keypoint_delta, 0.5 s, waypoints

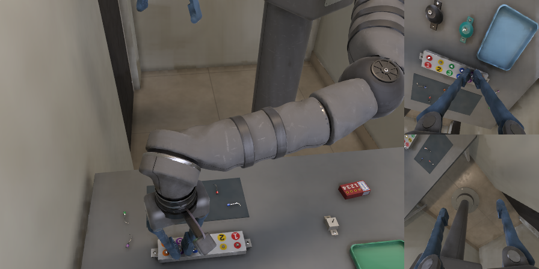R -77 325 750, 0 100 0, -90 0 44, 124. L -44 608 331, 0 100 0, -94 0 -34, 7. Camera 639, 0 69 73, 100 0 0

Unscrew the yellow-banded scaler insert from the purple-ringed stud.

R501500499499500501499500501 L496500512497499499506499502
